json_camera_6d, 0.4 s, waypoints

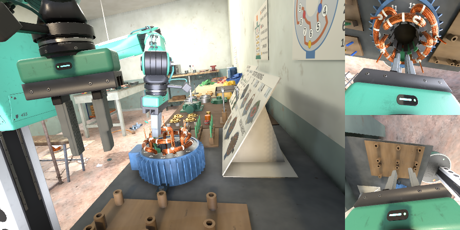R -113 40 280, 14 96 23, -99 14 -1, 32. L -50 53 624, -1 96 27, -23 26 -94, 14. Base. Camera 1122, -13 -96 -23
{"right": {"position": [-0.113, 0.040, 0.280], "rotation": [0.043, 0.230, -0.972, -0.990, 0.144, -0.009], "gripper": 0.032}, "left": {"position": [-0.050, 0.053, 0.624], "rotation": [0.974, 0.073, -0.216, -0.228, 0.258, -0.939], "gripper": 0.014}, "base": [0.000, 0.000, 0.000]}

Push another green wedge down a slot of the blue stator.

{"right": {"position": [-0.113, 0.040, 0.280], "rotation": [0.043, 0.229, -0.973, -0.990, 0.144, -0.009], "gripper": 0.032}, "left": {"position": [-0.047, 0.076, 0.629], "rotation": [0.974, 0.071, -0.216, -0.227, 0.258, -0.939], "gripper": 0.000}, "base": [0.000, 0.000, 0.000]}
